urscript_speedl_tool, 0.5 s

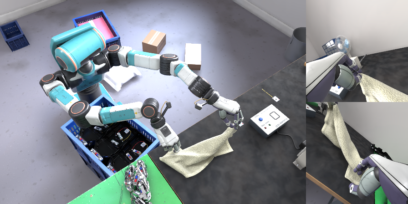R 53 1032 506, 12 99 -5, 58 -11 -81, 34, tips 15 23 122, 23 72 123, 6 73 123, -9 32 79, -18 32 70. L 306 918 537, 30 84 -44, -86 44 25, 0, tips 16 -43 120, 24 -58 122, 6 -57 122, -8 -28 64, -17 -31 56. Camera 1819, -3 81 59, 100 4 0

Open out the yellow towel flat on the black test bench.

speedl(in_tool([0.003, 0.015, 0.043, 0.07, -0.01, 0.00]), a=5) # right
rq_move(182) # right
set_thumb([0.000, 0.015, -0.003]) # right
set_index([0.000, -0.003, 0.000]) # right
set_middle([0.002, -0.009, -0.002]) # right
set_ring([0.000, -0.002, -0.001]) # right
set_little([0.000, 0.002, -0.002]) # right
speedl(in_tool([0.000, 0.000, 0.000, 0.00, 0.00, 0.00]), a=5) # left
rq_move(255) # left
set_thumb([0.000, 0.000, 0.000]) # left
set_index([0.000, 0.000, 0.000]) # left
set_middle([0.000, 0.000, 0.000]) # left
set_ring([0.000, 0.000, 0.000]) # left
set_little([0.000, 0.000, 0.000]) # left
